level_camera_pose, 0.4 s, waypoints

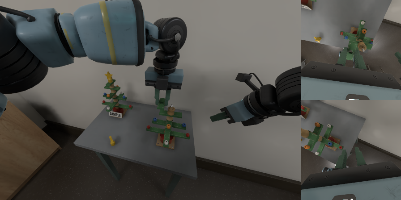R 252 283 256, -20 87 46, 92 0 39, 26. L 43 236 290, 1 100 -1, 97 -1 -24, 23. Base. Head 0 38. Camera 1298, 0 62 79, 100 0 0
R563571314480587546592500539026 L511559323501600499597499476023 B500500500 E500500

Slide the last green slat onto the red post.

L521556322501600499597499477000 E501500
